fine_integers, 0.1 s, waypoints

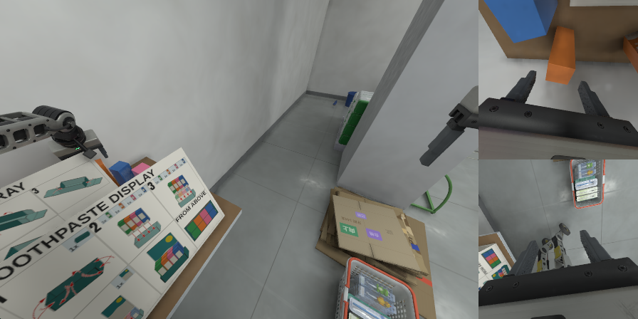R 331 -387 1168, 0 0 -100, -50 -86 0, 75. L 578 550 974, 29 29 -91, -70 71 0, 76. Base. Head 0 40. Camera 125 0 1356, 77 0 -64, 0 -100 0
33098,-38732,116762,30323,-8213,10,7514,57818,54989,97404,-10412,25379,2245,7595,0,0,0,0,6993

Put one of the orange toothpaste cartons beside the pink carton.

33115,-38823,116760,30321,-8213,8,7513,58041,55295,94722,-10414,25379,2247,7595,50,2,7,130,6962
